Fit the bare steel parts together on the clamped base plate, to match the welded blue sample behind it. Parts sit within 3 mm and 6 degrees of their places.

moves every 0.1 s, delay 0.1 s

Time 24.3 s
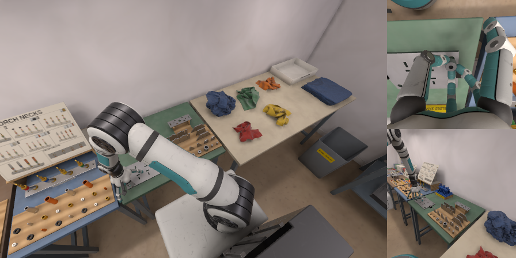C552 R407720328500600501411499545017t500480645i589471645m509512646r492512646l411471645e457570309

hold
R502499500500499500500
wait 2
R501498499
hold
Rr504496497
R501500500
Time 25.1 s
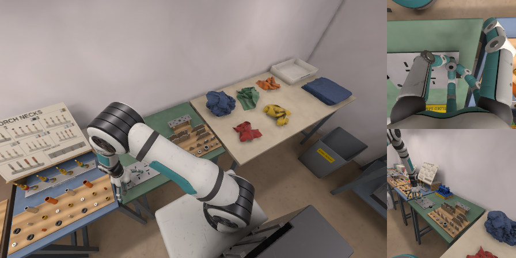C552 R408720328500600501410500544017t500480645i589471645m509512646r492512646l411471645e457570309

R500502500
R499505501
R499506500
R500506500
R501506500
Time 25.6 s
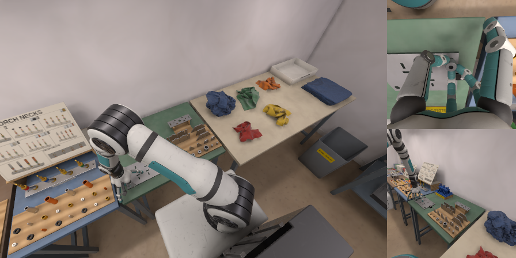C552 R407723329500600501410500544017t500480645i589471645m509512646r491512646l411471645e456572309

R502505500
R501502500
hold
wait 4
Rt500504498m498498498r502498498
Rt500499500m500499500r500499500
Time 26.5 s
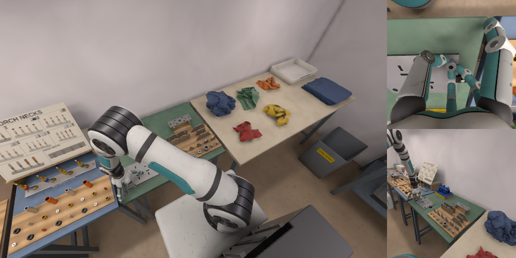C552 R407725329500600501410499544017t500480645i589471645m509512646r491512646l411471645e455574310

Rm500501500r500501500
Rm501501500r500501500
Rt500500499r499501500
Rt500499500m501501500r499501500
Rt500496500m503504500r497504500
Rt500496500r497505500
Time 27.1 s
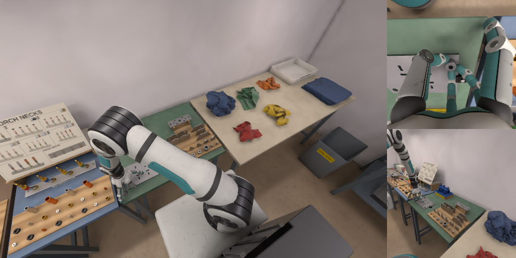C552 R407725329500600501410499544021t500477645i589471645m510513646r490513646l411471645e455574310

Rt500498500r498503500
Rt500501500
R502496499t500502500
R502490499t500503500
R508482503t500501500i510497494m502502500r498502500l489497494
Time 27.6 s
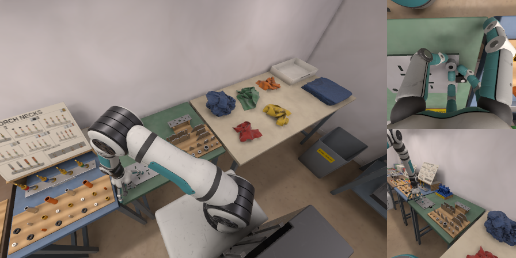C552 R407725329500600501410500544028t500475645i589471645m513517646r488517646l411471645e456574309

R521476510t500500501i516495491m502503500r497503500l485495491
R534478516500504500500t500499501l485495490
R542485520500509500500t500499501i511497493l488496491
R546492522500512500500i509497493l490497492
R549495523500511500500i507498494
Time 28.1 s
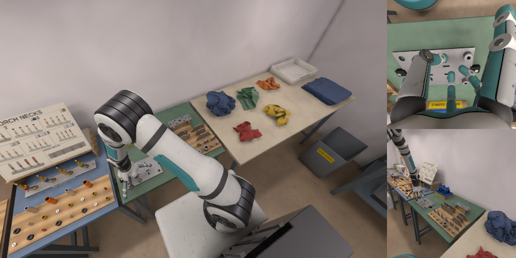C552 R419715335499600501413499549033t500476646i605466636m515520646r485520646l395466635e464563313

R550496524500510500500
R550495524500509499500i502499498l498499498
R550495524500509499500i503499497
R549495524500509500500
R550496524500509500500
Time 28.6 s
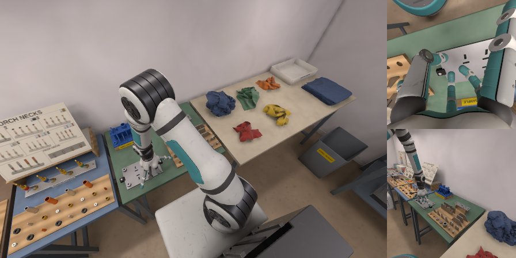C552 R445713348499600500424500565033t500475647i611464631m515520646r485520646l388464629e477556322

R550496524500509499500
R550496523500509499500
R549496523500509499500
R549495524501509500500
R550496524501509500500
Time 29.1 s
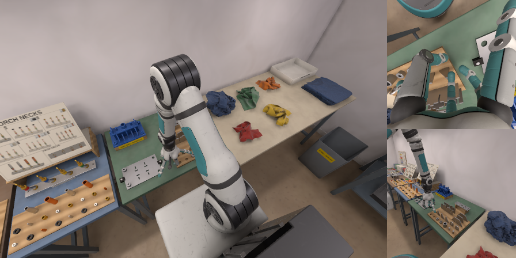C552 R472711361499600499436500577033t500475647i611464631m515520646r485520646l387463629e492553332

R549498523500510499500
R546501522500511499500
R538507518500509499500
R529514514
R518517508
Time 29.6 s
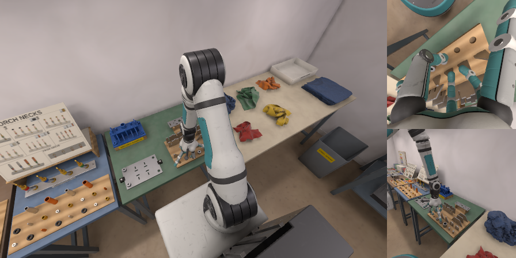C552 R495712373499600500451500587033t500475647i611464631m515520646r485520646l387463629e507553340

R509514503
R503509501
hold
R500500499
hold
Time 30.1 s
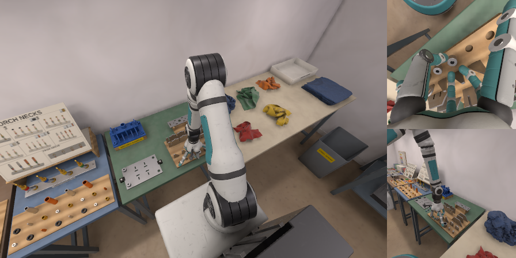C552 R501718375500600500451500587033t500475647i611464631m515520646r485520646l387463629e509558346

hold
hold
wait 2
R500504500
R500510501
R500513500
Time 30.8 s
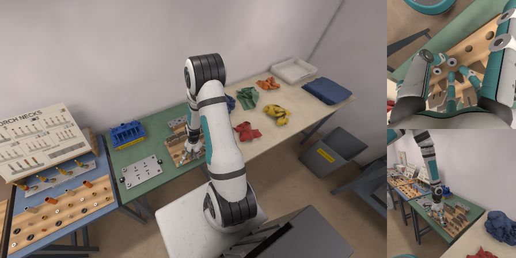C552 R500719375500600500451500587033t500475647i611464631m515520646r485520646l387463629e509559346

R500511500
R501506499
hold
R501500499
Rt500502500m499499500r501500500
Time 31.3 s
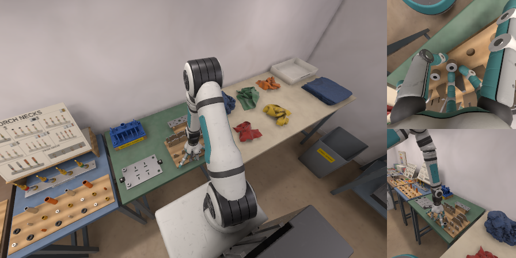C552 R500724375500600500451500587033t500475647i611464631m515520646r485520646l387463629e508563349

Rt500505500m497497500r503497500
Rt500505500
Rt500505500m497497500r502496500
Rt500500499m497496500r502496500
Rt500499499r502496500
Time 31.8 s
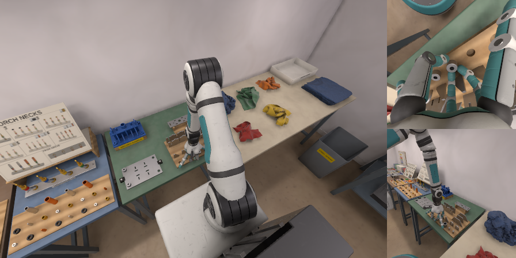C552 R500724375500600499451501587025t500479647i611464631m512517646r488517646l387463629e508563349

R500500501501499501500m497496500r503496500
Rm497496500r503496500
R501499499500500500500m497496500r503496500
Rt500502499i502500498m499499499r501499499
Rt500505498i499500500m497496497r503497497l503501503
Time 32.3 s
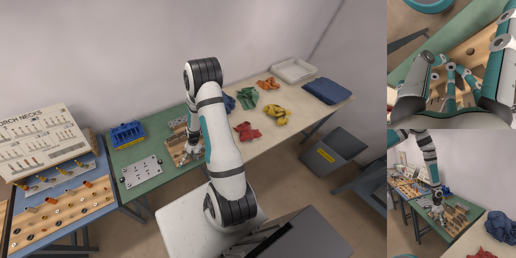C552 R500723376500600500451500587020t500478646i611464631m509513648r490513647l387463629e508563349

Rt500508496i496501503m496494495r505495495l506502505
R501499499i494502505r505494496l506502505
R501494499t500507497i495502504m496494496l506502505
R501486499i497501502l506502505
R499474499i499500501l506502505
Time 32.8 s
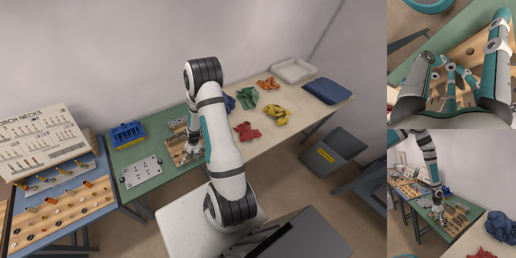C552 R500722375500600500451500587018t500480646i601467639m509512646r491512646l394466635e508562348

R494466499l506502504
R480465499i501500499l506502504
R466470499l506502504
R456481499m495495497l507502504
R451491498
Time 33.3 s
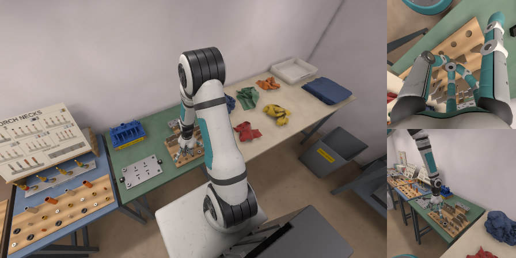C552 R489706375500600500451500587018t500480646i596469642m509512646r491512646l403469641e506551337

R450499498
R451502498l503501501
R451503498
R450504498t500508497r504495497l503501501
R450504498
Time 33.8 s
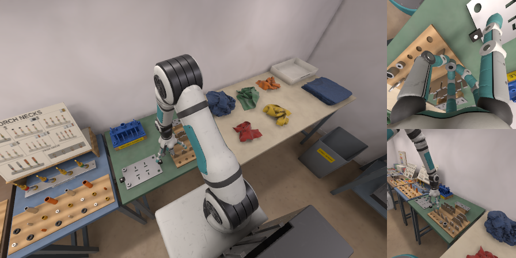C552 R462707374500600500451500587018t500480646i595469643m509513646r491512646l409470644e492554334

R452506498
R455511498
R460516498
R472521498
R484522499
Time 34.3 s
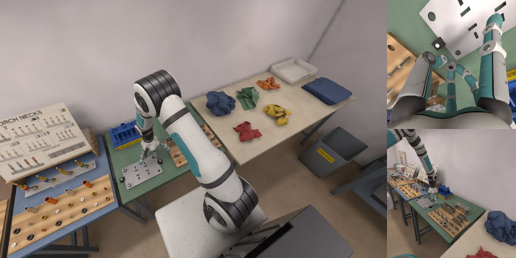C552 R438713373500600500451500587018t500480646i595469643m509513646r490513646l411471645e478564333

R494517500
R499510500
R501504499
hold
hold
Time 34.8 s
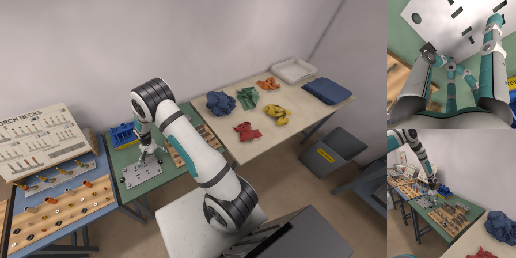C552 R435720373500600500451500587018t500480646i595469643m509513646r490513646l411471645e474571335

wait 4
R501502501
R501505501
R501507501
R501507500t500508495m497494497
R501506500
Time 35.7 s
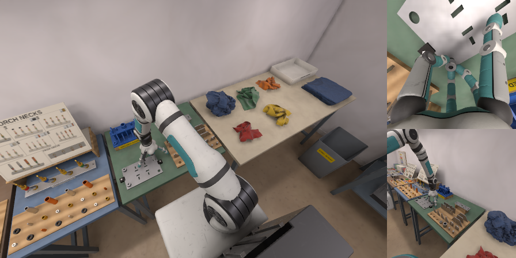C552 R435722373500600500451500587018t500480646i595469643m509513646r490513646l411471645e473573335

R501504500
R501502500
hold
hold
hold
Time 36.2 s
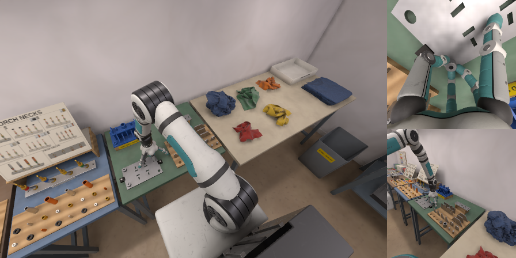C552 R435725374500600500451500587018t500481645i595469643m509513647r491513646l411471645e472575336

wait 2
Rt500504498i502499499m498497498r502497498
Rt500499500i501500500m500499500r500499500
Rm500501500r500501500
Rm501501500r500501500
Rt500500499m501501500r499501500
Rt500499500i502499499m501502500r499502500l498500499
Rt500495500i504498497m504505500r496505500l496499498
Rt500495500m505506500r496506500
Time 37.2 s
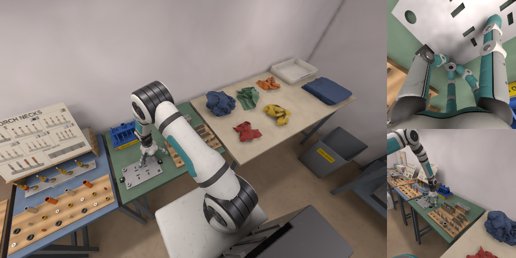C552 R435725374500600500451500587022t500478645i594470644m510514647r490514646l410471645e472575336

Rt500497500i503499498m503504500r497504500
Rt500501500m501501500r499501500
R501496500t500503500
R501490500
R508481500t500501500i507498495m501502500r499501500l491497495
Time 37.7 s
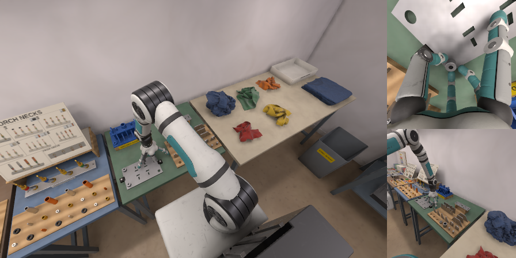C552 R435724374500600500451500587031t500475646i598468641m514519646r486519646l407470643e473575336

R519472501t500499501i509497493l486495491
R532470503500501500500l485495490
R543476504500503500500i504498496l489496492
R550484505500503500500i504499497l494498494
R553490505500503500500l497499497
